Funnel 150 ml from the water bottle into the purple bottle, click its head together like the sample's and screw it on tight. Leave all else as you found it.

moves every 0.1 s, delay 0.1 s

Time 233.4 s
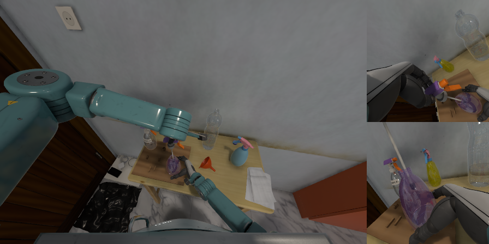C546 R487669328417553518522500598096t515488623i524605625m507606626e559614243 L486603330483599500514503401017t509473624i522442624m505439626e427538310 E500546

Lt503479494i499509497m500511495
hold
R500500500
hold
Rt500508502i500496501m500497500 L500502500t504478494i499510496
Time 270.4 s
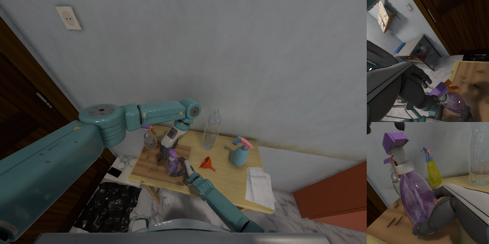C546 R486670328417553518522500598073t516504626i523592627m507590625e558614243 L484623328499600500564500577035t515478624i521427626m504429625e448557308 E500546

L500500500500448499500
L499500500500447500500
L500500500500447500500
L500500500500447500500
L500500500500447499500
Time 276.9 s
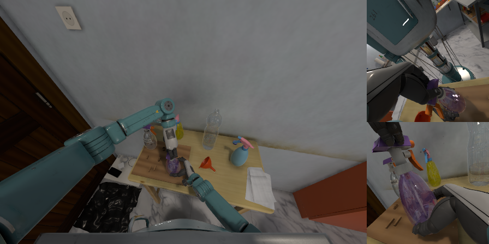C546 R486670328418553521524499597069t517505625i523588627m506588624e556614241 L485629328500600500467500594014t529467623i519432625m505445623e434574302 E500546

hold
hold
Lt479470485m500501500
hold
hold
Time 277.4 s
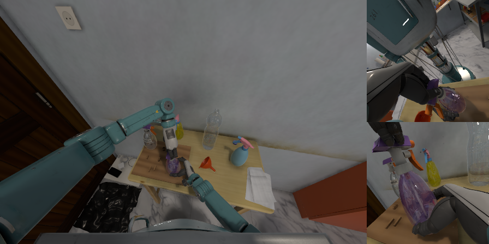C546 R486670328418553521524499597069t517505625i523588627m506588624e556614241 L485629328501600500467500594014t528467623i519432625m505444623e434574302 E500546

hold
hold
hold
hold
hold
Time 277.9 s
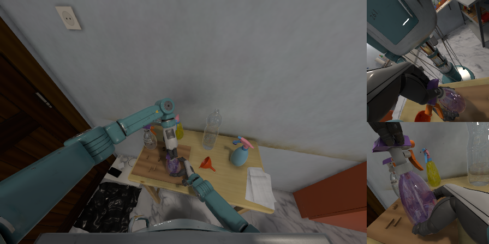C546 R486670328418553521524499597069t517505625i523588627m506588624e556614241 L485629328501600500466500594014t528467623i519432625m505444623e434574302 E500546

hold
hold
hold
hold
hold
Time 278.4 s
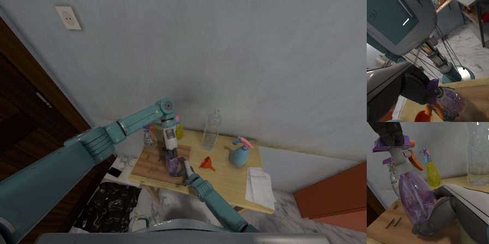C546 R486670328418553521524499597069t517505625i523588627m506588624e556614241 L485629328501600500466500594014t528467623i519432625m505444623e434574302 E500546

hold
hold
hold
hold
hold
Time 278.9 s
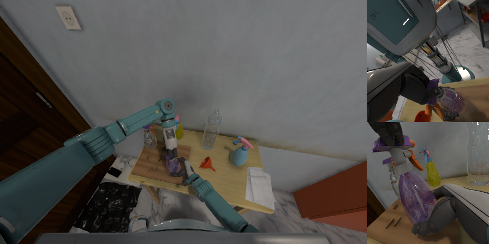C546 R486670328418553521524499597069t517505625i523588627m506588624e556614241 L485629328501600500466500594014t528467623i519432625m505444623e434574302 E500546

hold
hold
hold
hold
Lm500501500
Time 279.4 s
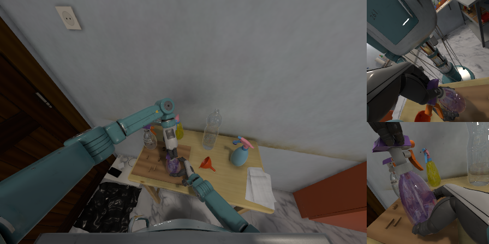C546 R486670328418553521524499597069t517505625i523588627m506588624e556614241 L485629328501600500466500594014t528467623i519432625m505444623e434574302 E500546

hold
hold
hold
hold
hold
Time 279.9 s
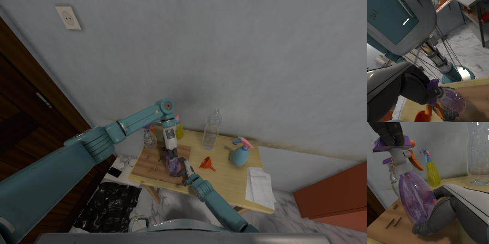C546 R486670328418553521524499597069t517505625i523588627m506588624e556614241 L485629328501600500466500594014t528467623i519432625m505444624e434574302 E500546

hold
hold
hold
hold
hold
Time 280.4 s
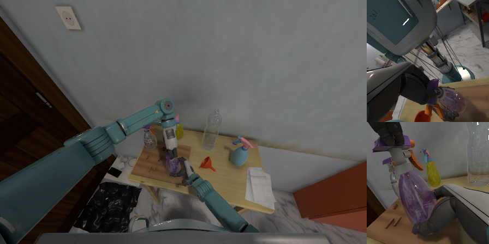C546 R486670328418553521524499597069t517505625i523588627m506588624e556614241 L485629328501600500466500594014t528467623i519432625m505444624e434574302 E500546

hold
hold
hold
hold
hold
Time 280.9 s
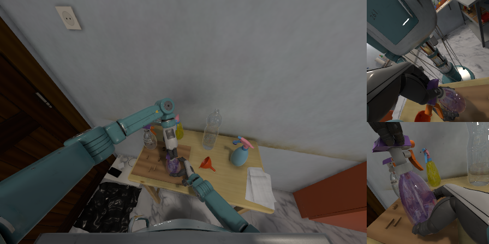C546 R486670328418553521524499597069t517505625i523588627m506588624e556614241 L485629328501600500466500594014t528467623i519432625m505444624e434574302 E500546

hold
hold
hold
hold
hold
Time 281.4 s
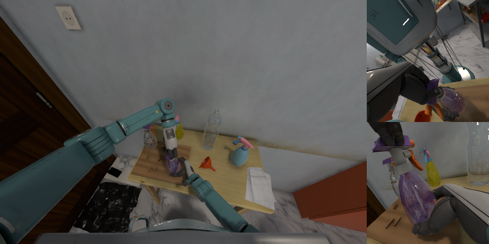C546 R486670328418553521524499597069t517505625i523588627m506588624e556614241 L485629328501600500466500594014t528467623i519432625m505444624e434574302 E500546

hold
hold
hold
hold
hold
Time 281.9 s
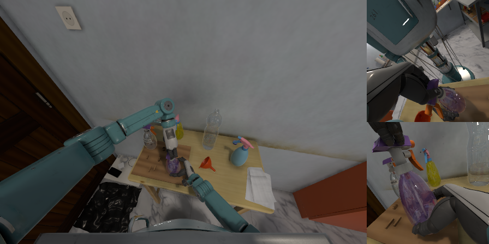C546 R486670328418553521524499597069t517505625i523588627m506588624e556614241 L485629328501600500466501594014t528467623i519432625m505444624e434574302 E500546

hold
hold
hold
hold
hold
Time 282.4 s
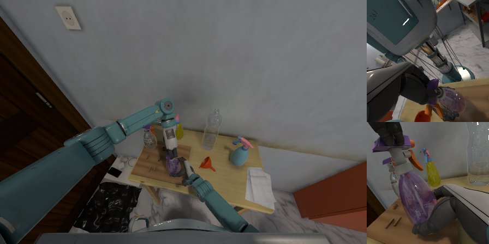C546 R486670328418553521524499597069t517505625i523588627m506588624e556614241 L485629328501600500466501594014t528467623i519432625m505444624e434574302 E500546

hold
hold
hold
hold
hold
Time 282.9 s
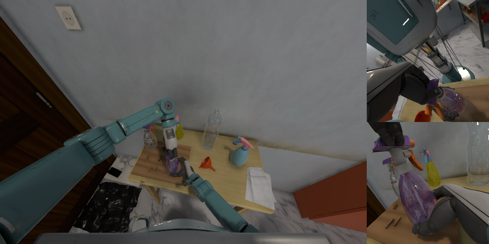C546 R486670328418553521524499597069t517505625i523588627m506588624e556614241 L485629328501600500466500594014t528467623i519432625m505444624e434574302 E500546

hold
hold
hold
hold
hold
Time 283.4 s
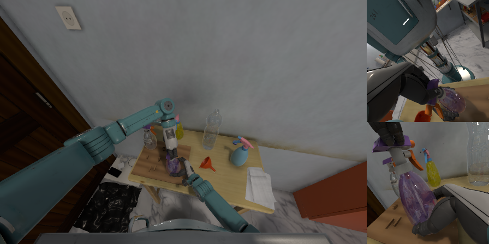C546 R486670328418553521524499597069t517505625i523588627m506588624e556614241 L485629328501600500466501594014t528467623i519432625m505444624e434574302 E500546

hold
hold
hold
hold
hold
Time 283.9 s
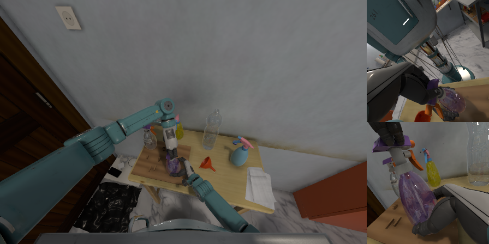C546 R486670328418553521524499597069t517505625i523588627m506588624e556614241 L485629328501600500466501594014t528467623i519432625m505444624e434574302 E500546

hold
hold
hold
hold
hold
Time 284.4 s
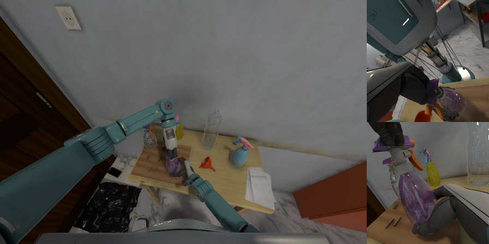C546 R486670328418553521524499597069t517505625i523588627m506588624e556614241 L485629328501600500466501594014t528467623i519432625m505444624e434574302 E500546

hold
hold
hold
hold
hold
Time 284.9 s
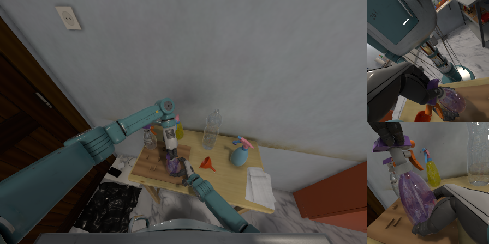C546 R486670328418553521524499597069t517505625i523588627m506588624e556614241 L485629328501600500466501594014t528467623i519432625m505444624e434574302 E500546

hold
hold
hold
hold
hold
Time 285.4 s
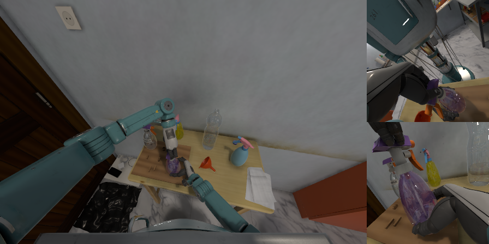C546 R486670328418553521524499597069t517505625i523588627m506588624e556614241 L485629328501600500466501594014t528467623i519432625m505444624e434574302 E500546

hold
hold
hold
hold
hold
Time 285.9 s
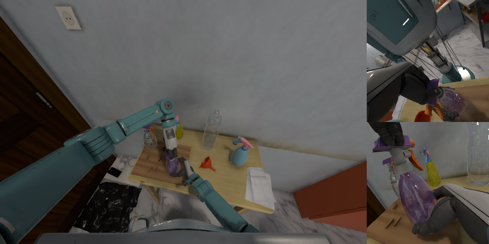C546 R486670328418553521524499597069t517505625i523588627m506588624e556614241 L485629328501600500466501594014t528467623i519432625m505444624e434574302 E500546

hold
hold
hold
hold
hold
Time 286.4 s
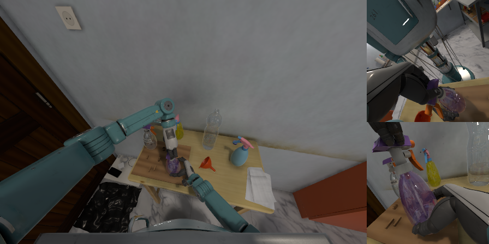C546 R486670328418553521524499597069t517505625i523588627m506588624e556614241 L485629328501600500466501594014t528467623i519432625m505444624e434574302 E500546

hold
hold
hold
hold
hold
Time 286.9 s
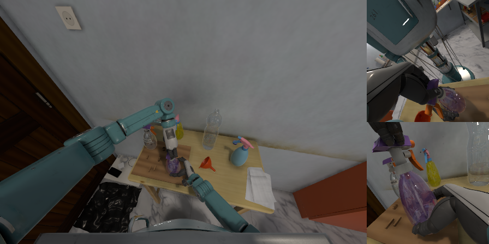C546 R486670328418553521524499597069t517505625i523588627m506588624e556614241 L485629328501600500466500594014t528467623i519432625m505444624e434574302 E500546

hold
hold
hold
hold
hold
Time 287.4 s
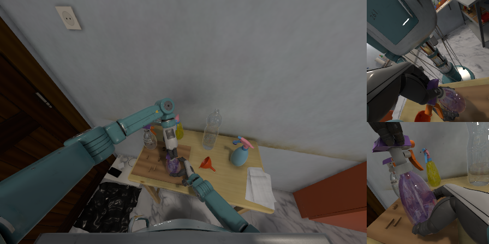C546 R486670328418553521524499597069t517505625i523588627m506588624e556614241 L485629328501600500466500594014t528467623i519432625m505444624e434574302 E500546

hold
hold
hold
hold
hold
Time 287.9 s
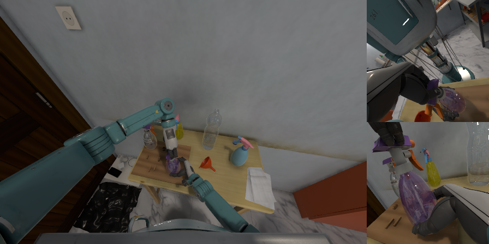C546 R486670328418553521524499597069t517505625i523588627m506588624e556614241 L485629328501600500466500594014t528467623i519432625m505444624e434574302 E500546

hold
hold
hold
hold
hold
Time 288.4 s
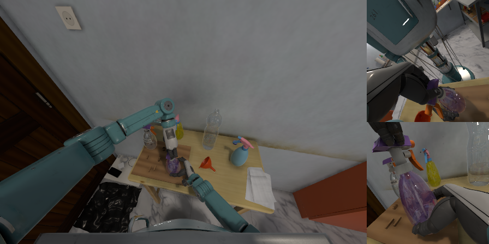C546 R486670328418553521524499597069t517505625i523588627m506588624e556614241 L485629328501600500466500594014t528467623i519432625m505444624e434574302 E500546

hold
hold
hold
hold
hold
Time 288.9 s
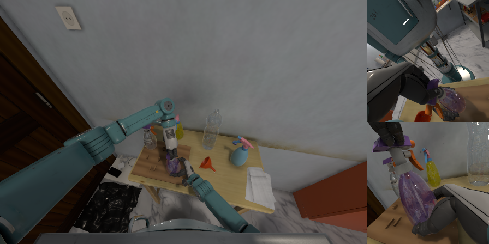C546 R486670328418553521524499597069t517505625i523588627m506588624e556614241 L485629328501600500466501594014t528467623i519432625m505444624e434574302 E500546

hold
hold
hold
hold
hold
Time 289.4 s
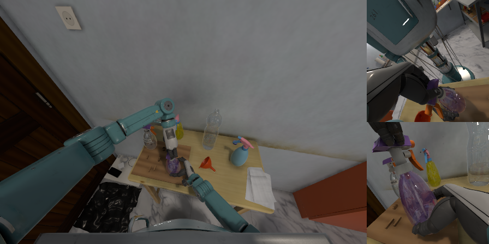C546 R486670328418553521524499597069t517505625i523588627m506588624e556614241 L485629328501600500466501594014t528467623i519432625m505444624e434574302 E500546

hold
hold
hold
hold
hold
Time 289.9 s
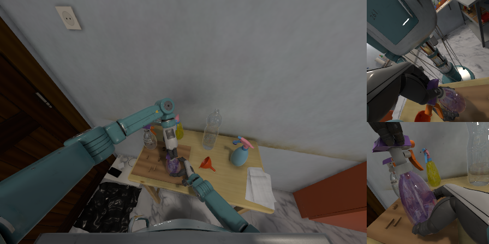C546 R486670328418553521524499597069t517505625i523588627m506588624e556614241 L485629328501600500466500594014t528467623i519432625m505444624e434574302 E500546

hold
hold
hold
hold
hold
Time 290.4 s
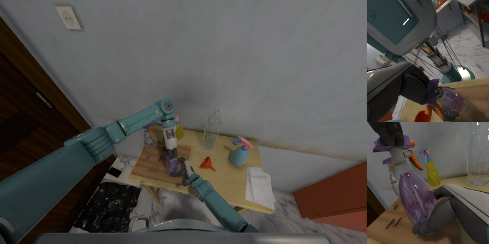C546 R486670328418553521524499597069t517505625i523588627m506588624e556614241 L485629328501600500466501594014t528467623i519432625m505444624e434574302 E500546

hold
hold
hold
hold
hold
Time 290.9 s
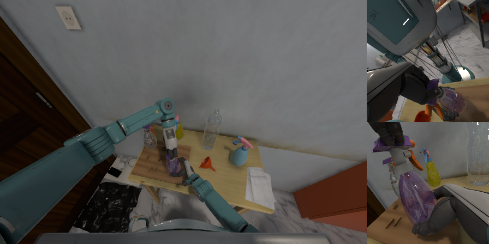C546 R486670328418553521524499597069t517505625i523588627m506588624e556614241 L485629328501600500466501594014t528467623i519432625m505444624e434574302 E500546

hold
hold
hold
hold
hold
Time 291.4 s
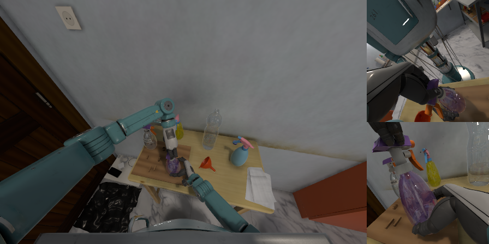C546 R486670328418553521524499597069t517505625i523588627m506588624e556614241 L485629328501600500466501594014t528467623i519432625m505444624e434574302 E500546

hold
hold
hold
hold
hold
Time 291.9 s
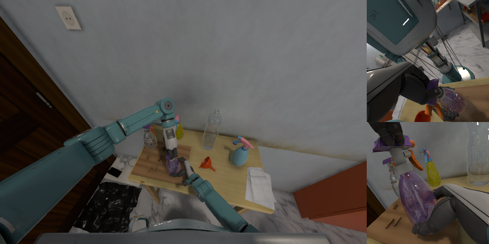C546 R486670328418553521524499597069t517505625i523588627m506588624e556614241 L485629328501600500466501594014t528467623i519432625m505444624e434574302 E500546

hold
hold
hold
hold
hold
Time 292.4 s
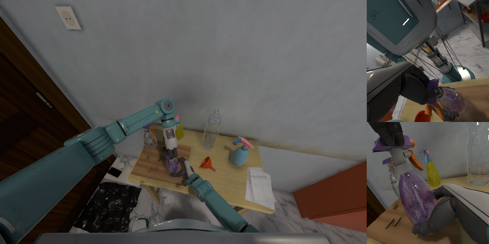C546 R486670328418553521524499597069t517505625i523588627m506588624e556614241 L485629328501600500466501594014t528467623i519432625m505444624e434574302 E500546

hold
hold
hold
hold
hold
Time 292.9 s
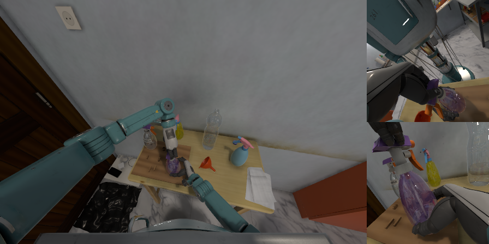C546 R486670328418553521524499597069t517505625i523588627m506588624e556614241 L485629328501600500466501594014t528467623i519432625m505444624e434574302 E500546

hold
hold
hold
hold
hold
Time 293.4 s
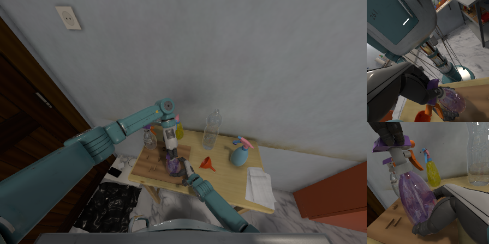C546 R486670328418553521524499597069t517505625i523588627m506588624e556614241 L485629328501600500466501594014t528467623i519432625m505444624e434574302 E500546

hold
hold
hold
hold
hold
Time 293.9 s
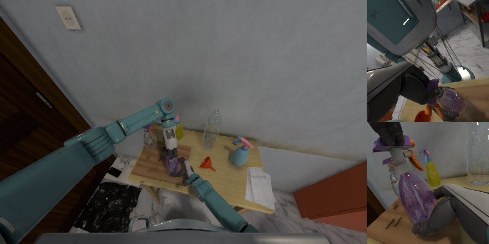C546 R486670328418553521524499597069t517505625i523588627m506588624e556614241 L485629328501600500466501594014t528467623i519432625m505444624e434574302 E500546

hold
hold
hold
hold
hold
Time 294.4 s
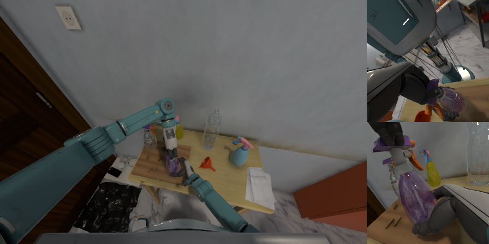C546 R486670328418553521524499597069t517505625i523588627m506588624e556614241 L485629328501600500466501594014t528467623i519432625m505444624e434574302 E500546

hold
hold
hold
hold
hold
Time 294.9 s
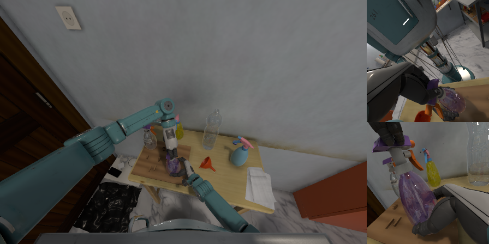C546 R486670328418553521524499597069t517505625i523588627m506588624e556614241 L485629328501600500466501594014t528467623i519432625m505444624e434574302 E500546

hold
hold
hold
hold
hold
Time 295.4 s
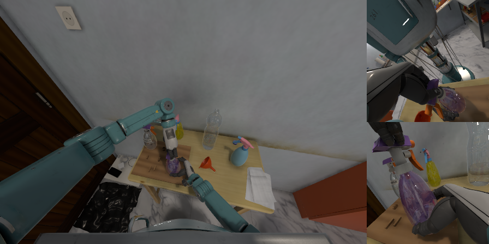C546 R486670328418553521524499597069t517505625i523588627m506588624e556614241 L485629328501600500466501594014t528467623i519432625m505444624e434574302 E500546

hold
L500501498501509501500t481467484i501527490m500502499e505494503
L500501498501514501500t481465482i501528489m500503499
L500500498500512501500t482465481i502529488
Li503530488e503496503
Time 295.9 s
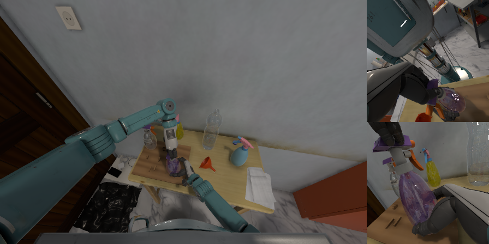C546 R486670328418553521524499597069t517505625i523588627m506588624e556614241 L485629328500600500473500596013t529466623i517432625m505445623e435572303 E500546

hold
L499501499t479465482i500528489m500506496
Li503530488
L500500499
Li502529488
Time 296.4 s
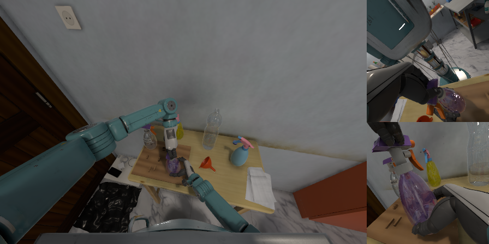C546 R486670328418553521524499597069t517504625i523587627m506587624e556614241 L485629328500600499477501597012t530466623i518432625m504447622e436570303 E500546

Li500528489m500502499
hold
hold
hold
hold
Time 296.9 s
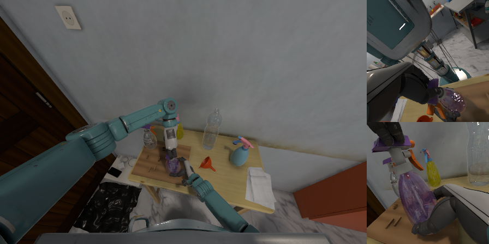C546 R486670328418553521524499597069t518504625i523587627m506587624e556614241 L485628328500600499477501597011t531466623i518432625m504448621e436570303 E500546

hold
hold
hold
hold
hold
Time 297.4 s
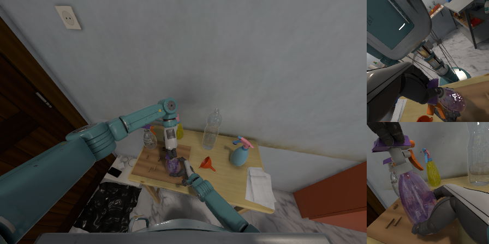C546 R486670328418553521524499597069t518504625i523587627m506587624e556614241 L485628328500600500477501597011t531466623i518432625m504448621e436570303 E500546

hold
hold
hold
hold
hold
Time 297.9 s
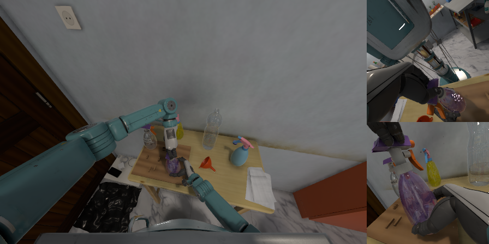C546 R486670328418553521524499597069t518504625i523587627m506587624e556614241 L485628328500600500477501597011t531466623i518432625m504448621e436570303 E500546

hold
hold
hold
hold
hold
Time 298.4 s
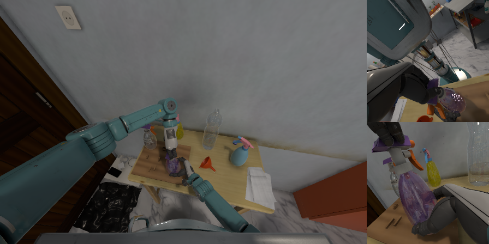C546 R486670328418553521524499597069t518504625i523587627m506587624e556614241 L485628328500600500477501597011t531466623i518432625m504448621e436570303 E500546

hold
hold
hold
hold
hold
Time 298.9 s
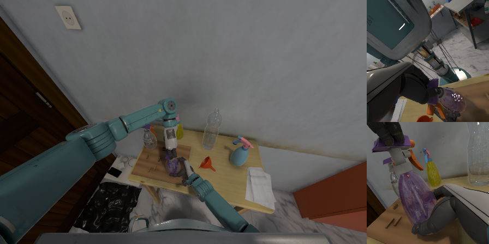C546 R486670328418553521524499597069t518504625i523587627m506587624e556614241 L485628328500600500477501597011t531466623i518432625m504448621e436570303 E500546

hold
hold
hold
hold
hold
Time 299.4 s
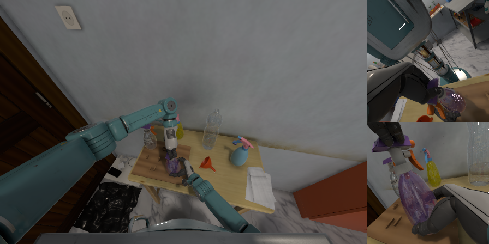C546 R486670328418553521524499597069t518504625i523587627m506587624e556614241 L485628328500600500477501597011t531466623i518432625m504448621e436570303 E500546

hold
hold
hold
hold
hold
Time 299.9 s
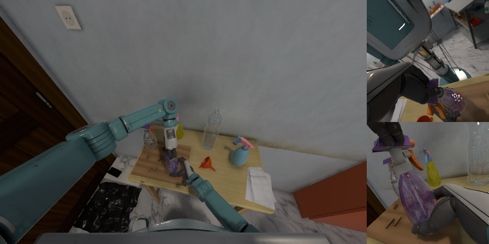C546 R486670328418553521524499597069t518504625i523587627m506587624e556614241 L485628328500600500477501597011t531466623i518432625m504448621e436570303 E500546

hold
hold
hold
hold
hold
